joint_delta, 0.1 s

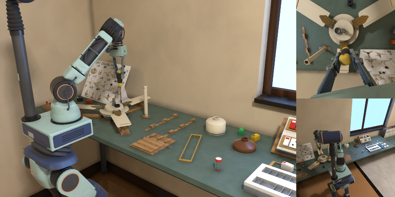R joints 22 45 70 82 -42 83 -147, 532 173 258, -1 -2 -100, -27 96 -2, 31. Torso joints 322. Base. Camera -651 -1167 689, 69 65 -31, 67 -74 -3

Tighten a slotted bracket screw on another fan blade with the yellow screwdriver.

R482468440497554477738491
